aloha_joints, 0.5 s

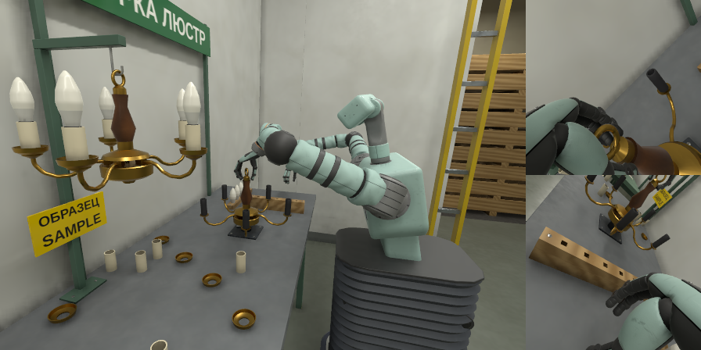R joints 75 110 -72 97 161 -70 -50, 462 -440 121, 0 0 -100, 50 87 0, 46, tips 13 10 105, 20 68 105, 5 68 106. L joints 124 43 -81 93 109 -102 114, 571 3 237, -1 0 -100, -100 -7 1, 31, tips 12 -17 104, 20 -61 105, 5 -61 105. Torso joints 154. Base. Camera 246 972 498, 25 -94 -24, -96 -26 2
[2.156, 0.742, -1.409, 1.617, 1.900, -1.773, 1.990, 0.39, 0.012, -0.017, 0.104, 0.020, -0.061, 0.105, 0.005, -0.061, 0.105, 1.304, 1.927, -1.260, 1.694, 2.815, -1.215, -0.874, 0.57, 0.013, 0.010, 0.105, 0.020, 0.068, 0.105, 0.005, 0.068, 0.106, 0.154, 0.000, 0.000, 0.000]

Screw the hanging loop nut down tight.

[2.410, 0.476, -1.777, 1.283, 2.409, -2.080, 2.737, 0.25, 0.013, -0.024, 0.104, 0.020, -0.056, 0.105, 0.006, -0.056, 0.105, 1.306, 1.927, -1.258, 1.698, 2.811, -1.214, -0.869, 0.57, 0.012, 0.009, 0.105, 0.020, 0.068, 0.105, 0.005, 0.069, 0.106, 0.154, 0.000, 0.000, 0.000]
